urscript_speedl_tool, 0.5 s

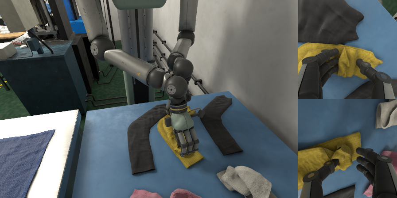R 123 505 342, 15 90 -40, 29 -43 -85, 41, tips 0 -29 145, 23 29 147, 0 30 147, -23 29 147. L 130 514 544, 0 100 1, 72 -1 69, 40, tips 0 30 145, 23 -29 146, 0 -28 147, -23 -28 147. Base. Camera 1378, -1 62 78, 100 2 0

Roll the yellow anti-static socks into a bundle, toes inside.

speedl(in_tool([0.000, -0.005, 0.005, 0.00, 0.00, 0.00]), a=5) # right
rq_move(207) # right
set_thumb([0.000, 0.013, -0.001]) # right
set_index([0.000, -0.013, 0.000]) # right
set_middle([0.000, -0.013, 0.000]) # right
set_ring([0.000, -0.013, 0.000]) # right
speedl(in_tool([0.000, 0.000, 0.000, 0.00, 0.00, 0.00]), a=5) # left
rq_move(208) # left
set_thumb([0.000, -0.012, 0.000]) # left
set_index([0.000, 0.010, 0.000]) # left
set_middle([0.000, 0.013, 0.000]) # left
set_ring([0.000, 0.013, 0.000]) # left
set_base([0.000, 0.000, 0.000])
